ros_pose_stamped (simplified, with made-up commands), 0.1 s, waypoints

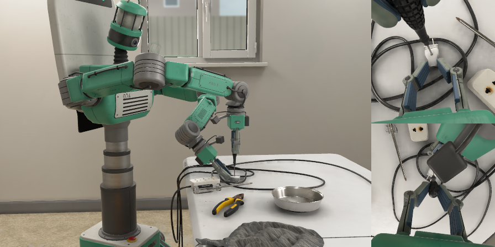R 589 -92 856, 0 0 -100, -46 89 0, 16. L 559 -97 759, 68 14 -72, 20 -98 0, 17. Base. Camera 1001 -1444 1168, -41 90 -15, 91 41 -1
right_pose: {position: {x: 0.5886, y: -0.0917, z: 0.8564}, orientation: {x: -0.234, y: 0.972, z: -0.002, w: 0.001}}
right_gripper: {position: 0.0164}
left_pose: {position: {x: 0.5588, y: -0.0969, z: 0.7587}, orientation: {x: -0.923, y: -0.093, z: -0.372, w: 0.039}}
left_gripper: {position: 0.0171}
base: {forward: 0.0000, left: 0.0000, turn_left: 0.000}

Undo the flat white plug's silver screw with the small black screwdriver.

right_pose: {position: {x: 0.5888, y: -0.0921, z: 0.8557}, orientation: {x: -0.246, y: 0.969, z: 0.000, w: 0.000}}
right_gripper: {position: 0.0077}
left_pose: {position: {x: 0.5588, y: -0.0965, z: 0.7581}, orientation: {x: -0.922, y: -0.089, z: -0.374, w: 0.036}}
left_gripper: {position: 0.0098}
base: {forward: 0.0007, left: 0.0002, turn_left: 0.000}
